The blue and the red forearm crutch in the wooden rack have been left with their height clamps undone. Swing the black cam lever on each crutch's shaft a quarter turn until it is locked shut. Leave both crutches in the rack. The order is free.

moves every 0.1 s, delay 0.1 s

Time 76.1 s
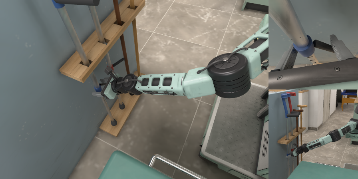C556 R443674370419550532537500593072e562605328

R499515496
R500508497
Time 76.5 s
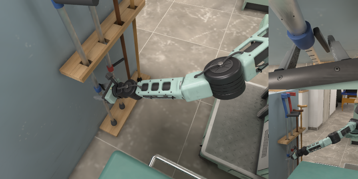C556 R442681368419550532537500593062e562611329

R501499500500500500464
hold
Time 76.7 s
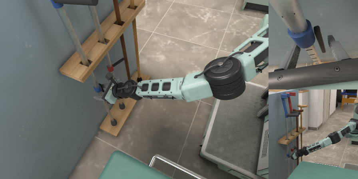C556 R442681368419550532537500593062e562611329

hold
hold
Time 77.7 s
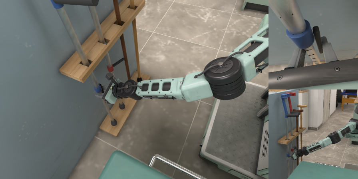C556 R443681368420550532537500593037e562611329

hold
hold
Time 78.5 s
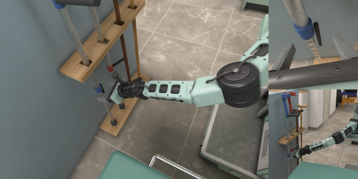C556 R452675365420550532537500593092e568607321

R530478514500516500500
R526479526500519500500
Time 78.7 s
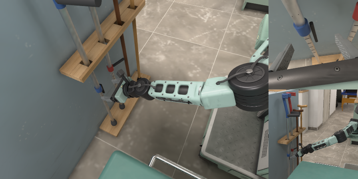C556 R458671366422550539545500590092e573602315

R522479537500520500500
R520478546500520500500
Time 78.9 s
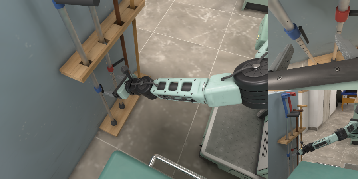C556 R463666371428550548556500583092e574596314

R518480545500518500500e487469514
R516482538500515500500e488472514
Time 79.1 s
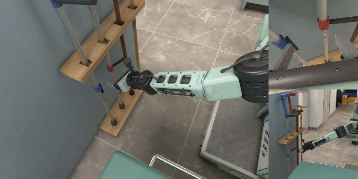C556 R467662380435550558567500575092e572590315

R511487526500511500500e492483510
R506494512
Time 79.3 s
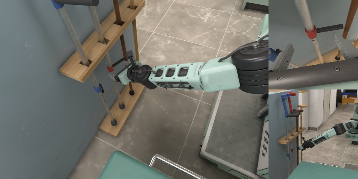C556 R470659387441550563573501568092e570584318

hold
hold
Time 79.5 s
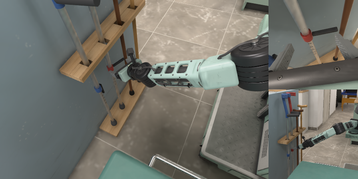C556 R471659389443550565575500566092e569583319

R500499500
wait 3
R500498500
hold
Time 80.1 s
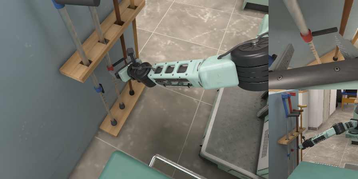C556 R471659389443550565575500566092e569583319

hold
hold
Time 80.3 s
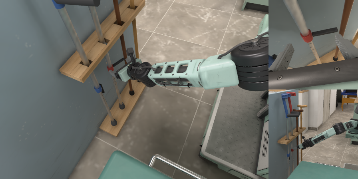C556 R471658389443550565575500566092e569583319

R493500507500501500500
R486502515500502500500
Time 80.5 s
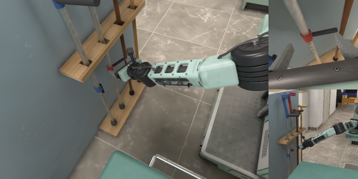C556 R471658389443550565575500566092e569583319

R481503521
R480504521500502500500
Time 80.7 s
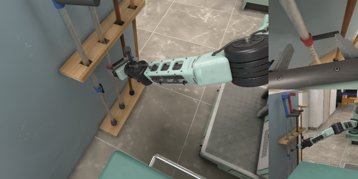C556 R467659393444550566576500564092e566583322

R481507520
R484512516500500500497
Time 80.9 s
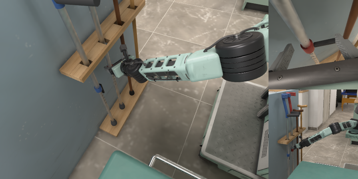C556 R463660397445550567577500563092e562584327

R489518510
R493522504500500500493
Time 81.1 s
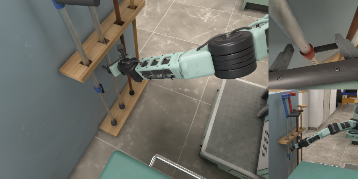C556 R460663401445550567577500564092e559587331

R497524500
R497524497500500500487
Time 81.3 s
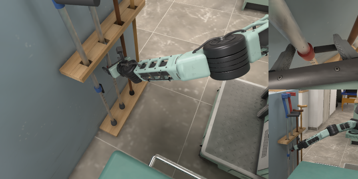C556 R459668401445550567577500563085e557591333

R498523498
R497522497500500500490
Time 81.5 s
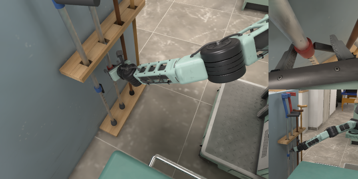C556 R458673401445550567577500563072e557595334

R497520497
R498515497
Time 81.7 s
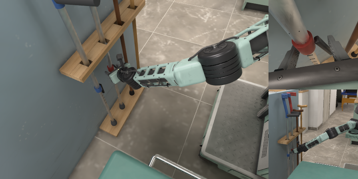C556 R458677400445550567577500563062e556600335

R499508498
hold
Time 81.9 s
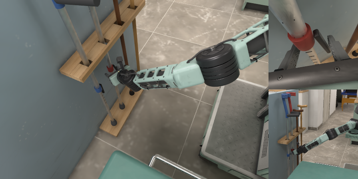C556 R457680400445550567577500563062e556603336

hold
R501499501500500500464
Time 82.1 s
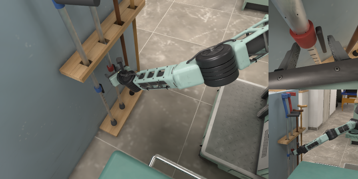C556 R457681400445550567577500563062e556604337

hold
hold
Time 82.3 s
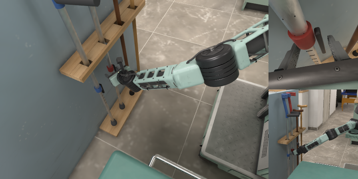C556 R457681400445550567577500563062e556603337

hold
hold
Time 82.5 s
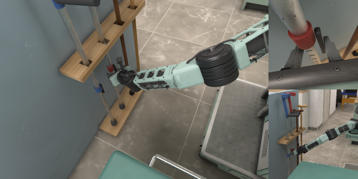C556 R457681400446550567577499563035e556603337

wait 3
R500499499500500500519
hold
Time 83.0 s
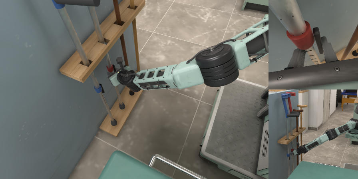C556 R457681400445550567577499563035e556604337

hold
hold
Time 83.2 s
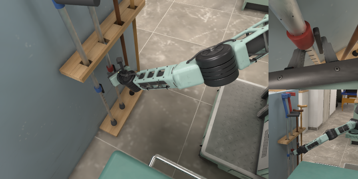C556 R457681400445550567577499563049e556604337

hold
hold
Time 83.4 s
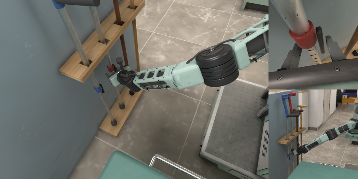C556 R457681400445550567577499563054e556604337

R503496497500500501522
R509491491
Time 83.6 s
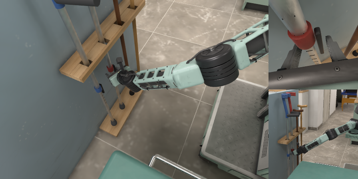C556 R457681400446550567577499563068e556604337

R516484482500499500511
R522478474
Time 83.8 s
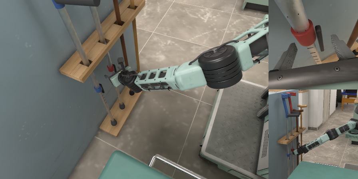C556 R459679398445550567577500563076e557603334

R526473468500500500514
R528470467
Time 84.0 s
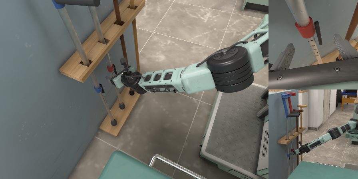C556 R464674392445550566577500564100e561598328

R526470470500501500509e524467474
R522474474
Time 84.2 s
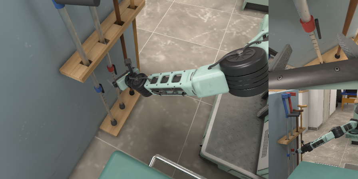C556 R469668385445550567577500564110e566593321

R515482483
R508492492
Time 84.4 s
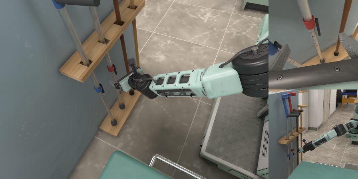C556 R473663380445550567577500564110e570586317

hold
hold
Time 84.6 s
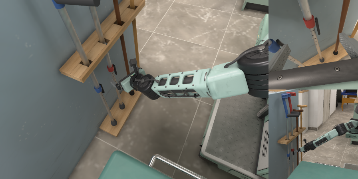C556 R474662379445550567577500564110e572584315

R500499500
hold
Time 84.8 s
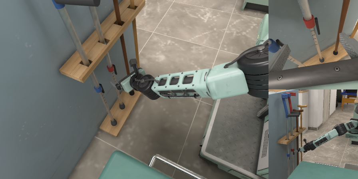C556 R474662379445550567577500563110e572584315

hold
hold
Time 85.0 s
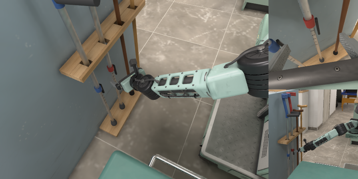C556 R474662379445550567577500563110e572584315

hold
hold
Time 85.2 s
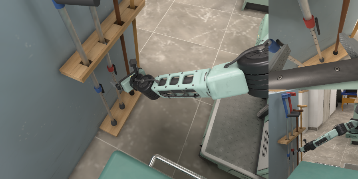C556 R474662379445550567577500563110e572584315

hold
hold
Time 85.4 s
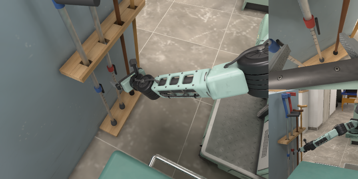C556 R474662379445550567577500563110e572584315

done
